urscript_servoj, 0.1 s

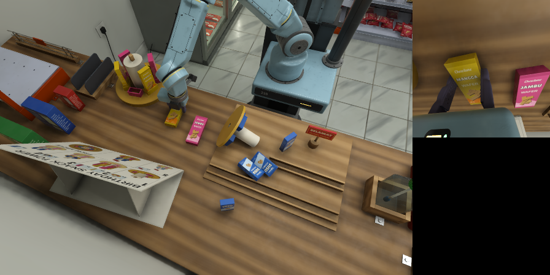R joints 59 39 32 104 -43 55 -31, 457 -303 869, -3 -1 -100, -8 100 0, 43. Torso joints 458. Base. Camera 887 39 1604, -42 -25 -87, -40 92 -7
servoj([1.0260, 0.6727, 0.5504, 1.8211, -0.7508, 0.9523, -0.5440])
rq_move(104)
set_torso([0.458])
set_base([0.000, 0.000, 0.0000])

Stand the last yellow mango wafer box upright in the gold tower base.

servoj([1.0354, 0.6280, 0.5653, 1.7952, -0.7326, 1.0354, -0.5970])
rq_move(135)
